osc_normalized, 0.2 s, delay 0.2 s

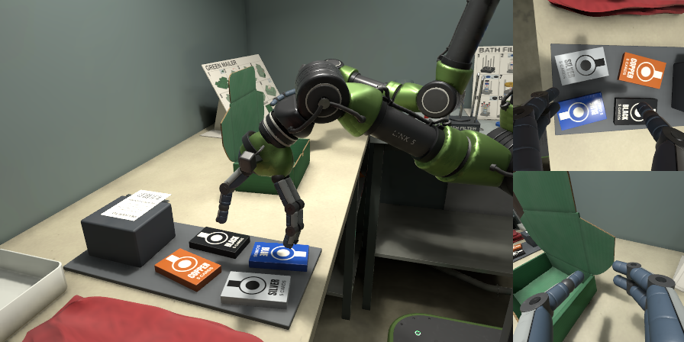R 608 -193 153, 75 56 -34, 60 -80 0, 40, tips 0 -29 146, 12 28 147, -12 28 147. L 484 382 87, 11 23 -97, 99 -15 8, 111, tips 0 65 146, 12 -63 147, -12 -63 147. Base. Camera 294 880 393, 32 -87 -37, -94 -33 -4

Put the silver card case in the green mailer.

[0.000, 0.002, 0.000, 0.000, 0.000, 0.000, 0.37, 0.000, 0.000, 0.000, 0.000, 0.000, 0.000, 0.000, 0.000, 0.000, -0.036, 0.106, -0.122, -0.045, 0.022, 0.126, -0.76, 0.000, 0.000, 0.000, 0.000, 0.000, 0.000, 0.000, 0.000, 0.000, 0.000, 0.000, 0.000]
